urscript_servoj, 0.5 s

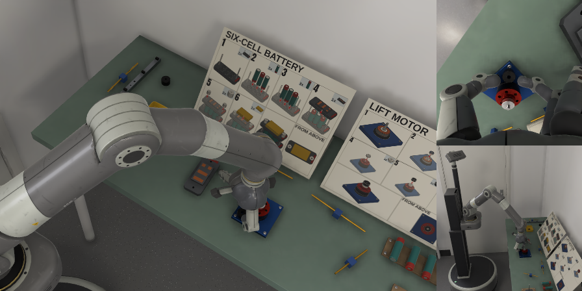R joints 41 44 6 92 -20 53 -90, 542 -359 831, 0 0 -100, 73 68 0, 32, tips 0 -29 158, 30 124 158, 0 26 161, -30 120 161. Torso joints 718. Camera -72 -502 1984, 54 22 -81, 50 -86 10
servoj([0.7201, 0.7604, 0.1094, 1.5979, -0.3441, 0.9177, -1.5629])
rq_move(201)
set_thumb([0.000, -0.029, 0.158])
set_index([0.030, 0.124, 0.158])
set_middle([0.000, 0.026, 0.161])
set_ring([-0.030, 0.120, 0.161])
set_torso([0.718])

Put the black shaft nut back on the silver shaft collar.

servoj([0.7194, 0.7737, 0.1085, 1.5964, -0.3415, 0.9022, -1.5574])
rq_move(222)
set_thumb([0.000, -0.020, 0.158])
set_index([0.030, 0.125, 0.157])
set_middle([0.000, 0.017, 0.160])
set_ring([-0.030, 0.124, 0.157])
